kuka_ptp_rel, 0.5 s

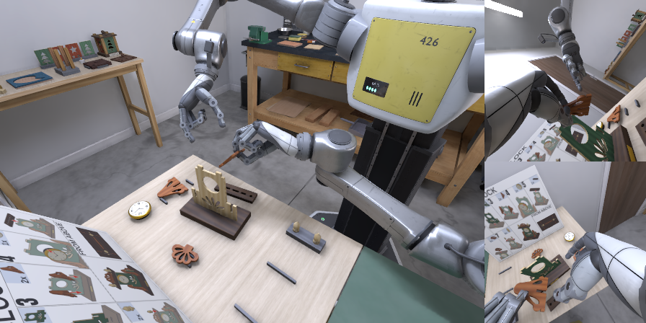R joints 97 93 -112 117 -88 27 -90, 549 -264 204, 5 72 -69, 83 -41 -37, 49, tips 11 6 134, 16 96 136, 7 47 80, -11 43 71. L joints 44 26 -74 116 -37 -45 60, 532 -152 178, 72 -43 -54, -17 65 -74, 0, tips 19 -44 122, 19 -60 123, 7 -49 67, -11 -46 60. Torso joints 744. Base. Camera 817 249 539, -47 -63 -61, -79 62 -2

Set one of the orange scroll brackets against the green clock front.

R: PTP_REL {A1 -0.16, A2 -0.05, A3 -0.05, A4 -0.07, A5 -0.05, A6 -0.17, A7 -0.06}
R: GRIP(49.7)
L: PTP_REL {A1 6.23, A2 1.37, A3 -7.23, A4 6.51, A5 7.69, A6 -20.51, A7 -14.45}
SET_torso({t1 1.3})
